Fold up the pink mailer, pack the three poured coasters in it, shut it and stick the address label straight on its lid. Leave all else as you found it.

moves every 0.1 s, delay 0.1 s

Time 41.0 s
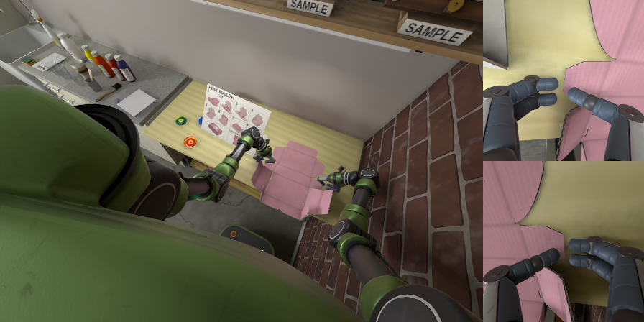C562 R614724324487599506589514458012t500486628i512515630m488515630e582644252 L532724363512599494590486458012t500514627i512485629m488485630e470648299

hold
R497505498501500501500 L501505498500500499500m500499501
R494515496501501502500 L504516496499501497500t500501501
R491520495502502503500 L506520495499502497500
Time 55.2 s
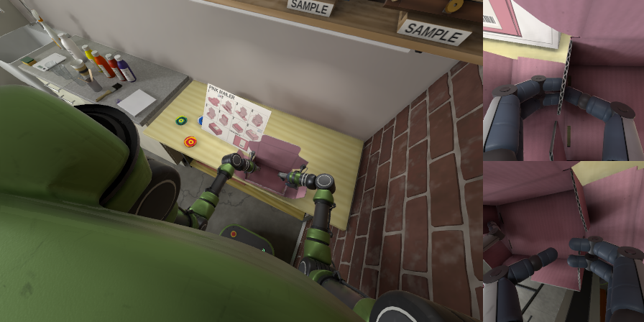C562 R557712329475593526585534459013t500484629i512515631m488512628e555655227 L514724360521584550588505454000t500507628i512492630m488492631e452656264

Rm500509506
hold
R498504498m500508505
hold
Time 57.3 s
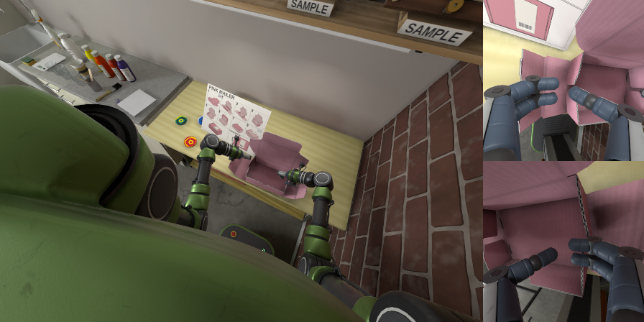C562 R556714331476593526585534459014t500484629i512515630m488516631e556655229 L498701361543586526586469458013t500515629i512486630m488485631e454656266

L447518529503495481500t500505500i500495500m500496500
L459533522501495482500
Ri500502502m500504503 L475546513500496483500t500505500i500495500m500495500
L491553504498497485500
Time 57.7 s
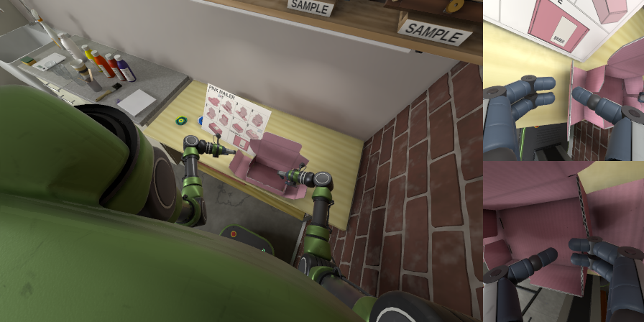C562 R557714331476593526585534459014t500484629i512515630m488516631e556655229 L483705369558576530580454461021t500519629i512482630m488482631e452655276

Ri500503502 L508546494496498486500t500504500i500496500m500495500
Rm500504502 L526528485495499487500m500497500
L538508478495499487500t500504500i500496500m500496500
L545494475495499487500t500504500m500497500
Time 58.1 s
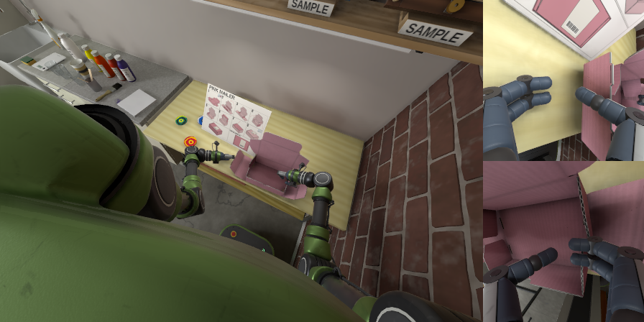C562 R557714331476593526585533459014t500484629i512515630m488516631e556655228 L485720368571564528570438466030t500524630i512477630m488477631e450654285

L546486475496499489500t500506500i500495500m500495500
Rm500504503 L545482477t500505500
L542482479501500501500t500504500
R499505498 L540485480504500510500t500503500
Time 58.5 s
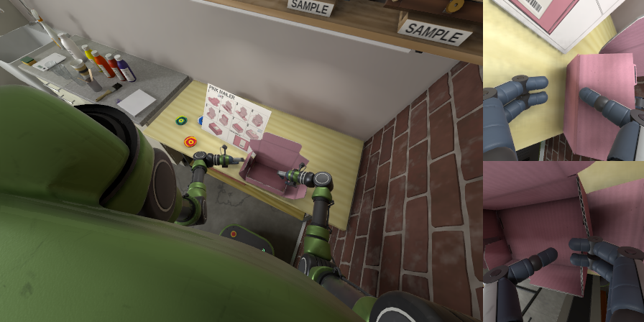C562 R556714331476593526585533459014t500484629i512515631m488515631e556655229 L500716361578557526563429469040t500530629i512472630m488472631e453655278

L535490481507500516500
L529493484509500519500
Rm500504502 L523497488510500520500t500501501
L519501490510500520500t500501501
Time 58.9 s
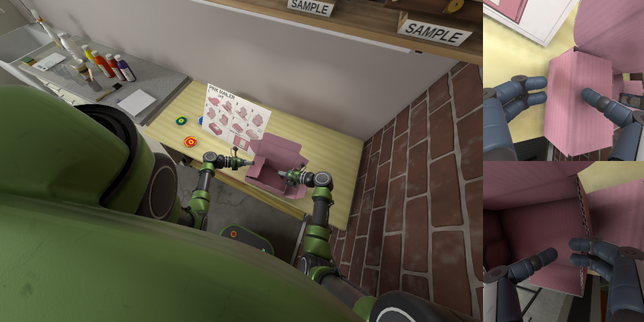C562 R557714331476593526585533459014t500484629i512515631m488515631e556655229 L511713356567568531574443464042t500531629i512472630m488471631e454656265

L516504492511500520500t500500501
Ri500503502 L513507493511500520500
L509509495510500519500t500501500
L504509497509500517500t500496499i500503499m500503499
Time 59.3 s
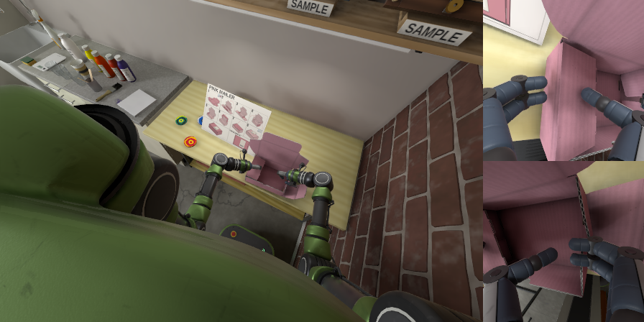C562 R557714331476593526585533459014t500484629i512515631m488515631e556655229 L516715353550577540585466459043t500531629i512472630m488471631e452655259

L500509499508500515500
L498507500507500514500t500496499m500503499
L498506500506500513500t500497499i500502500m500503499
L497504501505500512500i500502500
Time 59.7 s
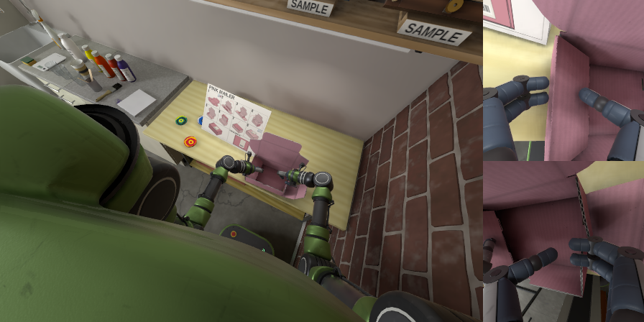C562 R556714331476593526585533459014t500484629i512515631m488515631e556655229 L516718353536581547589485457037t500528628i512474630m488474630e450655257

L497504501505500511500t500498500i500502500m500502500
Ri500503502 L496503501505500510500t500498500i500502500m500502500
L495503501505500508500t500497500
Rm500505503 L495502502506500508500
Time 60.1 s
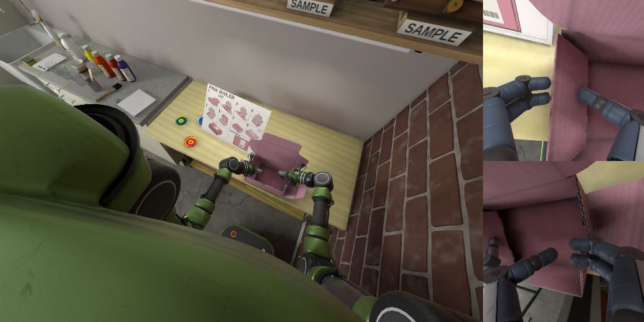C562 R556714331476593526585534459014t500484629i512516631m488515630e556655229 L514719354526582551590499456034t500528628i512476630m488477629e448655257

L495502502505500506500i500501500m500501500
Lt500497499i500502500m500502500
Ri500502501
hold
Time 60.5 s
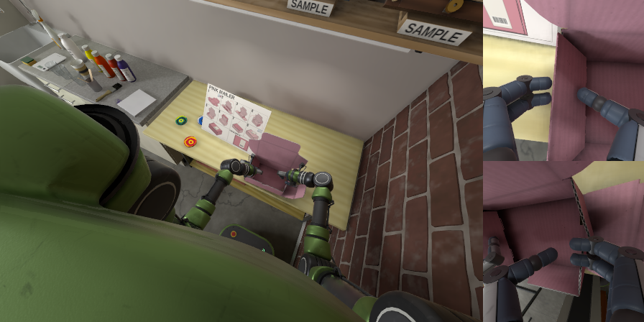C562 R556714331476593526585534459015t500484629i512516631m488516631e556655229 L513719354521581555590507457031t500526628i512478629m488478629e448655256

hold
Lt500497499i500501500
Ri500501501 Lm500501500
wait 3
Lt500497499
hold
hold
Ri500500501
hold
hold
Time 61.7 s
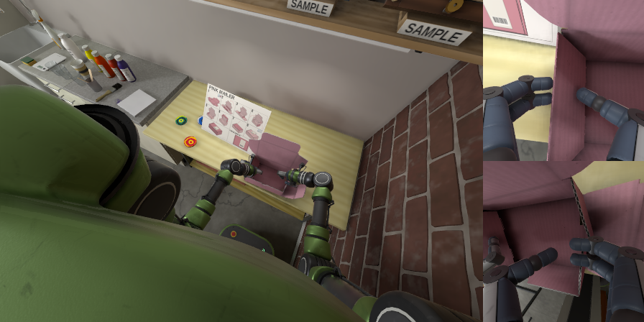C562 R556714331476593526585534459014t500484629i512516631m488515631e556655229 L513719354521581556590507457029t500525628i512479629m488480629e448655256

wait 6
Ri500502501
hold
hold
hold
hold
hold
Ri500502500
hold
hold
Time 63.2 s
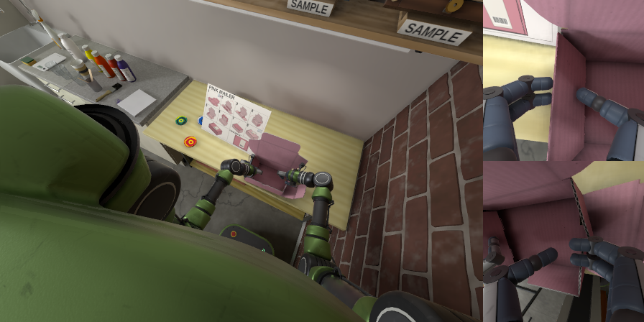C562 R556714331476593526585534459014t500484629i512516630m488515631e556655229 L513719354521581556590507457029t500525628i512479629m488480629e448655256

Ri500501501
Lt500497500
hold
Li500501500
Lm500501500
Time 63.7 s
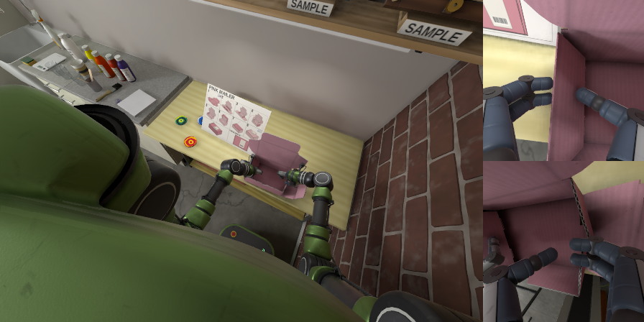C562 R556714331476593526585534459014t500484629i512516630m488515631e556655229 L513719354521581556590507457028t500525628i512479629m488480629e447655256

Lt500497499
hold
Li500501500
Ri500500501 Lt500497499
Ri500500502 Lm500501500
hold
Rm500505503 Lt500497499
